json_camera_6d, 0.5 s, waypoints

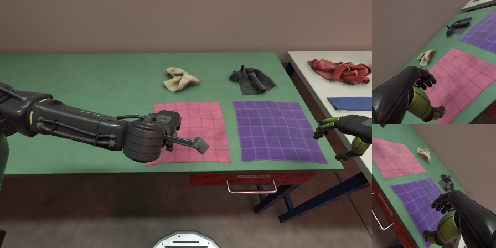R 396 60 496, -2 54 84, -42 -77 48, 55, tips 15 12 124, 21 82 126, 4 82 125, -12 82 122, -27 85 109. L -38 40 541, 2 50 87, -18 85 -49, 55, tips 15 -12 124, 21 -82 125, 4 -82 126, -13 -82 121, -27 -84 109. Base. Head 0 52. Camera 1404, 0 -62 -78
{"right": {"position": [0.396, 0.060, 0.496], "rotation": [-0.908, 0.343, -0.240, -0.418, -0.770, 0.483], "gripper": 0.055, "thumb": [0.015, 0.012, 0.124], "index": [0.021, 0.082, 0.126], "middle": [0.004, 0.082, 0.125], "ring": [-0.012, 0.082, 0.122], "little": [-0.027, 0.085, 0.109]}, "left": {"position": [-0.038, 0.040, 0.541], "rotation": [0.984, 0.145, -0.104, -0.177, 0.854, -0.489], "gripper": 0.055, "thumb": [0.015, -0.012, 0.124], "index": [0.021, -0.082, 0.125], "middle": [0.004, -0.082, 0.126], "ring": [-0.013, -0.082, 0.121], "little": [-0.027, -0.084, 0.109]}, "base": [0.000, 0.000, 0.000], "head": [0.004, 0.900]}

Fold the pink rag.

{"right": {"position": [0.339, 0.039, 0.526], "rotation": [-0.935, 0.284, -0.214, -0.355, -0.786, 0.507], "gripper": 0.052, "thumb": [0.015, 0.013, 0.124], "index": [0.021, 0.080, 0.126], "middle": [0.004, 0.080, 0.125], "ring": [-0.013, 0.082, 0.121], "little": [-0.027, 0.083, 0.109]}, "left": {"position": [-0.062, 0.024, 0.561], "rotation": [0.989, 0.116, -0.095, -0.149, 0.844, -0.515], "gripper": 0.053, "thumb": [0.015, -0.013, 0.124], "index": [0.021, -0.080, 0.125], "middle": [0.004, -0.081, 0.125], "ring": [-0.013, -0.081, 0.122], "little": [-0.027, -0.083, 0.109]}, "base": [0.000, 0.000, 0.000], "head": [0.003, 0.900]}
